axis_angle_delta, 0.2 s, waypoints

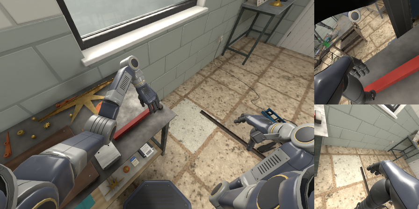R 329 -348 133, 0 0 -100, 100 0 0, 96, tips 15 -12 123, 21 106 124, 4 106 125, -13 107 122, -28 104 102. L 507 52 61, 0 0 -100, 70 71 0, 46, tips 15 -16 124, 21 -77 125, 4 -78 126, -12 -78 122, -27 -80 109. Base. Head 0 53. Camera 109 -1 622, 60 0 -80, 0 -100 0

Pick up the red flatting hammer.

right position: 0.0 0.0 0.0; rotation: -0.73 -0.66 0.18 0.1
left position: 0.0 0.0 0.0; rotation: 0.17 0.01 0.99 0.4; gripper: 4.5; thumb: 0.0 0.0 0.0; index: 0.0 0.0 0.0; middle: 0.0 0.0 0.0; ring: 0.0 0.0 0.0; little: 0.0 -0.1 0.0
base: 0.6 0.2 -1.2
